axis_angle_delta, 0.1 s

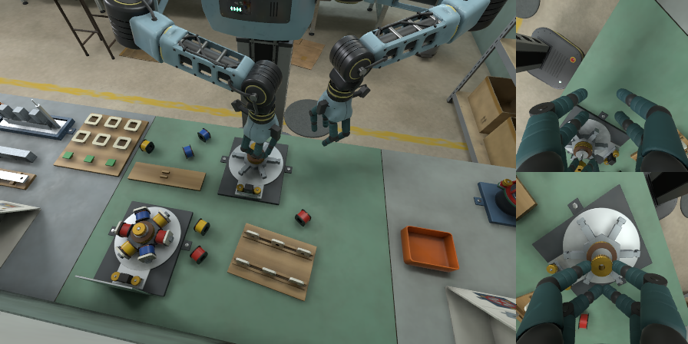R 429 79 94, -2 0 -100, -87 50 2, 24, tips 19 -20 130, 19 20 131, -19 6 128, -19 -6 128. L 353 245 116, 0 0 -100, 82 58 0, 38, tips 19 27 131, 19 -27 131, -19 -27 131, -19 27 131. Base. Camera 839 146 647, -52 -9 -85, -19 98 0

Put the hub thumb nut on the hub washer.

right position: 0.0 0.0 -0.7; gripper: 0.9; thumb: 0.0 1.0 -0.3; index: 0.0 -1.7 -0.6; middle: 0.0 -0.7 -0.3; ring: 0.0 0.6 -0.4
left position: 0.0 0.0 0.0; gripper: 3.9; thumb: 0.0 0.0 0.0; index: 0.0 0.0 0.0; middle: 0.0 0.0 0.0; ring: 0.0 0.0 0.0
base: 0.0 0.0 0.0
